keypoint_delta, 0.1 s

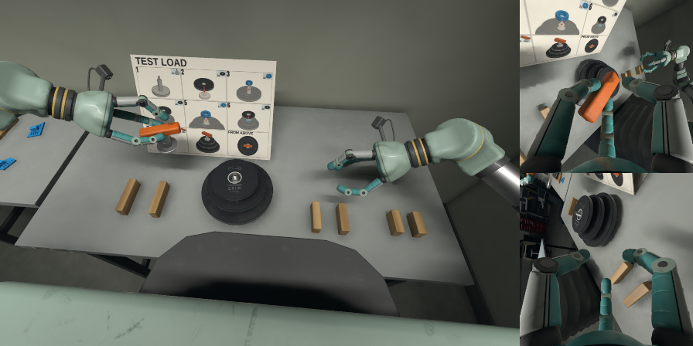R 196 475 317, -82 57 7, 57 82 -4, 55, tips 0 -36 147, 31 18 147, -31 18 147. L -236 382 382, 79 57 21, 56 -82 14, 34, tips 0 35 147, 18 -8 151, -18 -8 151. Base. Head 5 56. Camera 625, 0 83 56, 100 0 0

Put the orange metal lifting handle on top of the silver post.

R500500500503504499498496500t500500500i499500499m500500500 L564507499494513484510489491t500500500i489502496m511503496 B500500500 E500500
